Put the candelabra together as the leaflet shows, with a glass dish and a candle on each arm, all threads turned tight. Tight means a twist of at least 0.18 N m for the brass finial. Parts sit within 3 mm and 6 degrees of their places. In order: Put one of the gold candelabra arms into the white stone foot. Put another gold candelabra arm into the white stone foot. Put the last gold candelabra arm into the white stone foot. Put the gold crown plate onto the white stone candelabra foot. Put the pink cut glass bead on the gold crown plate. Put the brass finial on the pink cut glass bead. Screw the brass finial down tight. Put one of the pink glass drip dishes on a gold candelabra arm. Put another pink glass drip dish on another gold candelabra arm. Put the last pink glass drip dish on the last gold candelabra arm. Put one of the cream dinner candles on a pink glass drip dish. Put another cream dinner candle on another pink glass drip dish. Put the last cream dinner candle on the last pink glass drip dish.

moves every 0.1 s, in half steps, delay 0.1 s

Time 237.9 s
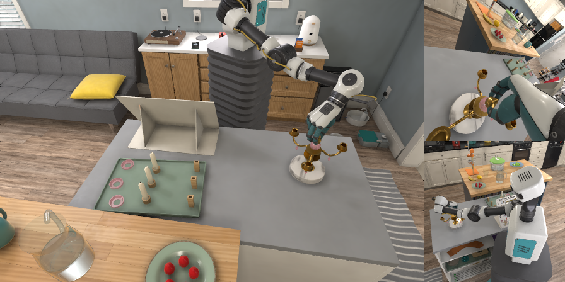C541 R593650420499600500416500446020t514529624i524565625m506563625r490542556l478542551e568607500

R499498501500428500500t500496500i500504500m500505500
R499498504500416500500i500503500m500503500
R499496504500402500500
R499496504500392500500m500501500r500499502l500499501
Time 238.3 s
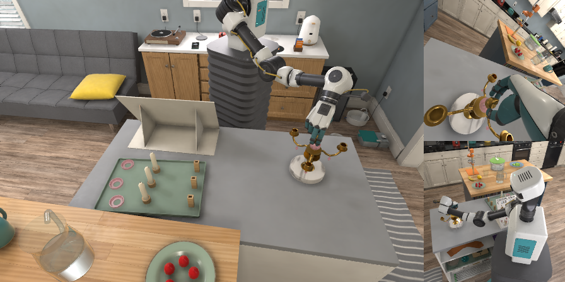C541 R592650419500600500448500414028t514525625i524569625m506567625r490542556l478542551e560622505

R500496503499388499500t501499500i500501500m500502500r501497503l501498505
R500496503500386497500r500498506l500499503
R500496503501384499500r500499504l501498505
R500496503500386500500m500501501r500500503l500500503
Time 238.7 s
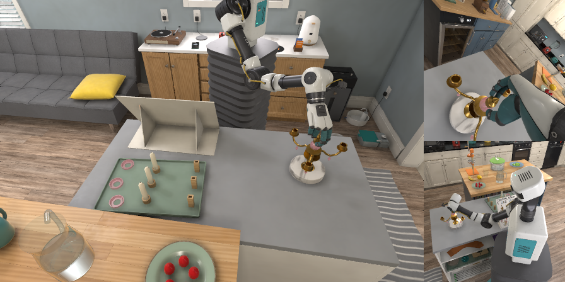C541 R592650419500600500523500403030t514524625i524569625m506569625r490540559l478540554e545632504

R501496504501386499500r500500502
R501496504501386499500r500500502l500500502
R500494503503390497500r500500502
R500494503503398497500r500500502
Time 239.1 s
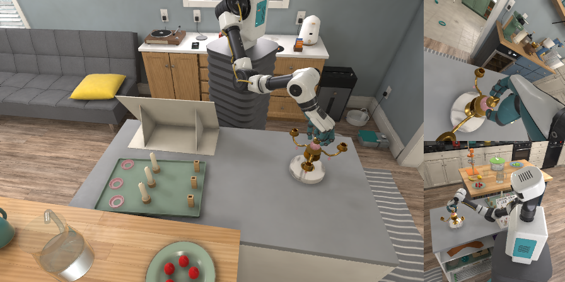C541 R592651419498600499586501448031t514524625i524570625m506570626r490540563l478540557e533628495

R500494503501416496500r500500502l501500501
R501494504500434497500
R500496503500442500500
R500494503500446500500l500499501
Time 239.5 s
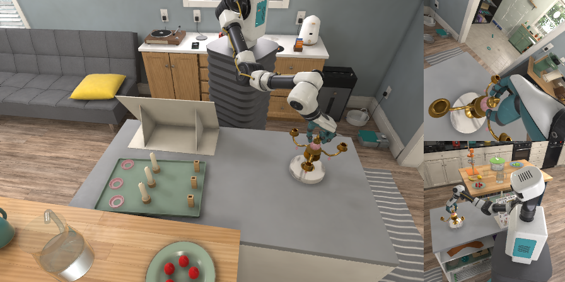C541 R592651419500600500600500506031t514524625i524570625m506570626r490540565l479540559e536616486

R500494506501462499500
hold
hold
hold
